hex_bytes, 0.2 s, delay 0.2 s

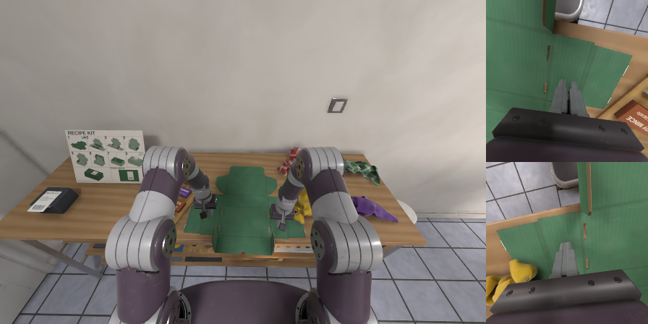R 163 767 394, -3 100 0, -100 -3 3, 0. L -158 749 434, 5 100 0, -100 5 4, 8. Base. Camera 1648, 0 69 72, 100 0 0

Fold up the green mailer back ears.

62C8007CA7EA802800AFF65F84486F80B806801548800800800
